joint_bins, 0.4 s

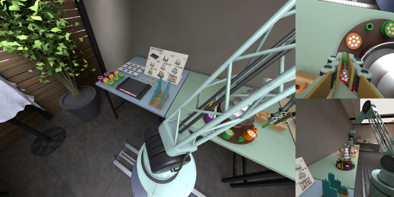R joints 135 25 114 1 41 -47, -439 -472 953, -1 -2 -100, 100 1 -1, 11. Torso joints 14. Base. Camera 21 141 1443, 35 -59 -73, -86 -51 0

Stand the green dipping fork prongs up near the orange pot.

132 114 169 128 102 102 1 128 128 128 128
